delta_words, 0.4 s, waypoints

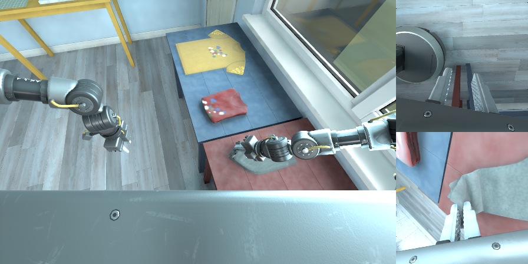R 190 704 297, -48 80 36, 63 60 -49, 7. L -301 627 275, 0 100 0, 0 0 100, 34. Base. Head 0 61. Camera 1550, 0 88 48, 100 0 0

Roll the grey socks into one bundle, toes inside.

R right 55 down 19 near 37 tipaway 9 tipleft 11 open 24 L right 0 tipaway 0 B500500500 E500500
